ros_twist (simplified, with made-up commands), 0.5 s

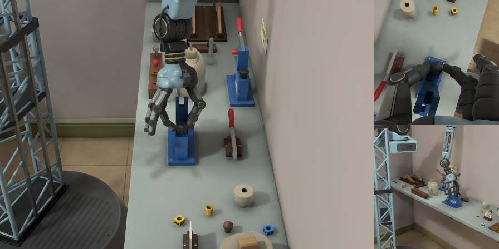R 538 -2 134, 26 -38 -89, -79 -61 4, 27, tips 0 -27 175, 30 95 176, 0 23 178, -30 94 176. Base. Camera 1033 -1218 1136, -29 74 -61, 93 37 1

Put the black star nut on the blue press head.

twist: {linear: {x: 0.000, y: 0.000, z: 0.001}, angular: {x: 0.00, y: 0.00, z: -0.01}}
gripper: {position: 0.029}
thumb: {thumb_x: 0.000, thumb_y: -0.016, thumb_z: 0.004}
index: {index_x: 0.000, index_y: 0.000, index_z: 0.000}
middle: {middle_x: 0.000, middle_y: 0.024, middle_z: 0.008}
ring: {ring_x: 0.000, ring_y: 0.000, ring_z: 0.000}
cmd_vel: {linear: {x: 0.000, y: 0.000}, angular: {z: 0.000}}
